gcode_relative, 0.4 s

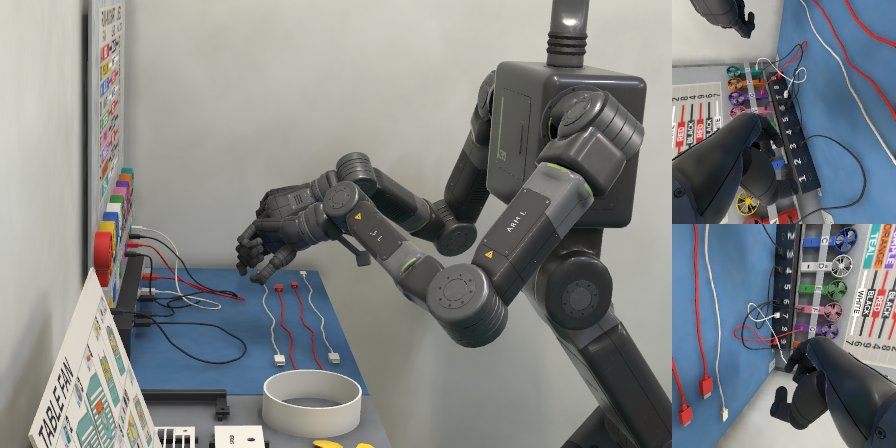R 458 -292 123, 36 -67 -65, 88 47 0, 11, tips 17 28 106, 17 66 108, 6 44 74, -9 40 66, -21 39 60. L 520 3 119, 71 28 -64, -36 93 0, 14, tips 17 -26 106, 17 -68 108, 6 -44 74, -10 -40 66, -21 -39 59. Base. Camera 610 1598 601, -15 -96 -23, -99 14 6

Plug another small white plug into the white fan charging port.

T1 G91 G1 X1.9 Y-38.0 Z-10.4 A0.0 B0.0 C-7.1 S11.6
T2 G91 G1 X-15.3 Y20.3 Z-6.9 A-0.2 B0.2 C15.5 S14.7
